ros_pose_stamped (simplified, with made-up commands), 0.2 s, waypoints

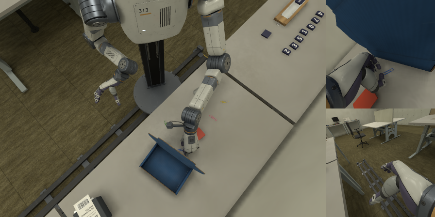R 290 -317 115, 64 -27 -72, -39 -92 0, 96, tips 15 -12 123, 21 106 124, 4 106 125, -13 107 122, -28 104 102. L 609 1 28, 1 -17 -99, -100 5 -2, 5, tips 18 -32 106, 18 -62 108, 6 -43 74, -10 -40 66, -21 -39 59. Base. Camera 712 -118 1013, -33 7 -94, 26 96 -2
right_pose: {position: {x: 0.2901, y: -0.3170, z: 0.1154}, orientation: {x: 0.909, y: -0.182, z: 0.367, w: 0.074}}
right_gripper: {position: 0.0960}
right_thumb: {thumb_x: 0.0149, thumb_y: -0.0120, thumb_z: 0.1231}
right_index: {index_x: 0.0211, index_y: 0.1056, index_z: 0.1242}
right_middle: {middle_x: 0.0039, middle_y: 0.1063, middle_z: 0.1253}
right_ring: {ring_x: -0.0125, ring_y: 0.1067, ring_z: 0.1216}
right_little: {little_x: -0.0281, little_y: 0.1044, little_z: 0.1022}
left_pose: {position: {x: 0.6092, y: 0.0008, z: 0.0283}, orientation: {x: 0.686, y: -0.723, z: 0.066, w: 0.055}}
left_gripper: {position: 0.0050}
left_thumb: {thumb_x: 0.0177, thumb_y: -0.0324, thumb_z: 0.1064}
left_index: {index_x: 0.0181, index_y: -0.0616, index_z: 0.1082}
left_middle: {middle_x: 0.0063, middle_y: -0.0432, middle_z: 0.0738}
left_ring: {ring_x: -0.0097, ring_y: -0.0401, ring_z: 0.0658}
left_little: {little_x: -0.0214, little_y: -0.0390, little_z: 0.0595}
base: {forward: 0.0000, left: 0.0000, turn_left: 0.000}

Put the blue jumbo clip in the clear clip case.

right_pose: {position: {x: 0.2904, y: -0.3174, z: 0.1152}, orientation: {x: 0.909, y: -0.182, z: 0.367, w: 0.074}}
left_pose: {position: {x: 0.6126, y: -0.0063, z: -0.0027}, orientation: {x: 0.692, y: -0.717, z: 0.067, w: 0.053}}
left_thumb: {thumb_x: 0.0177, thumb_y: -0.0318, thumb_z: 0.1056}
left_index: {index_x: 0.0182, index_y: -0.0620, index_z: 0.1081}
left_middle: {middle_x: 0.0063, middle_y: -0.0433, middle_z: 0.0740}
left_ring: {ring_x: -0.0098, ring_y: -0.0404, ring_z: 0.0652}
left_little: {little_x: -0.0212, little_y: -0.0391, little_z: 0.0595}
base: {forward: 0.0001, left: -0.0001, turn_left: 0.000}
